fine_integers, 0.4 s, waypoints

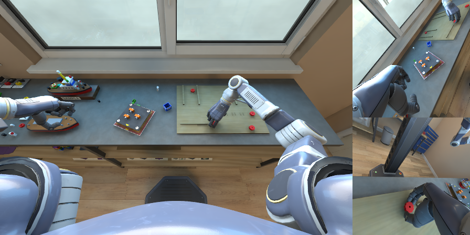R 451 -220 25, 0 1 -100, -71 70 1, 26, tips 15 25 124, 24 66 125, 6 65 126, -10 40 66, -21 39 60. L 344 420 232, 0 -1 -100, -88 48 0, 21, tips 17 -22 107, 17 -72 108, 6 -43 74, -10 -40 66, -21 -39 60. Base. Head 0 57. Camera 102 1 631, 54 0 -84, 0 -100 0
45065,-21959,2532,-12101,28988,97,2575,1503,2478,12414,2379,6595,12520,645,6511,12552,-993,4043,6586,-2138,3937,5969,34414,42021,23216,15953,-27020,76,2051,1700,-2220,10662,1673,-7197,10753,608,-4344,7422,-975,-4024,6625,-2139,-3908,5973,0,0,0,-2,10004

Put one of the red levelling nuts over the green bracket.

45069,-21964,2525,-12101,28990,97,1016,1587,3099,12330,2297,6339,12445,646,6122,12454,-993,4043,6486,-2138,3937,5869,34412,42007,23224,15957,-27024,62,2064,1733,-2248,10671,1673,-7210,10758,610,-4317,7475,-979,-4054,6673,-2107,-3835,5893,2,-2,2,2,10002
